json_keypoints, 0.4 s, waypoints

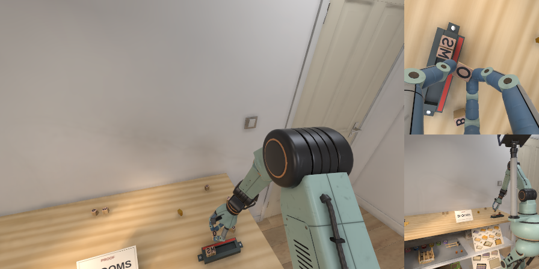R 418 36 891, 7 43 -90, 99 -16 0, 16, tips 0 -32 148, 6 5 146, -7 5 146. Base. Camera 60 187 1566, 86 -22 -46, -25 -97 0
{"arm": {"points": [409.3, -16.3, 998.7, 399.8, 38.7, 890.9, 435.8, 32.9, 890.9], "thumb": [0.0, -32.1, 148.0], "index": [6.2, 5.1, 145.9], "middle": [-6.7, 5.2, 145.9]}, "base": [0.0, 0.0, 0.000]}

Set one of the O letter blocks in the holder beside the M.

{"arm": {"points": [395.3, -22.9, 989.6, 375.7, 30.1, 883.2, 397.0, 30.5, 881.7], "thumb": [0.0, -21.2, 145.0], "index": [0.6, -0.3, 142.2], "middle": [-1.2, -1.2, 141.9]}, "base": [0.0, 0.2, 0.000]}
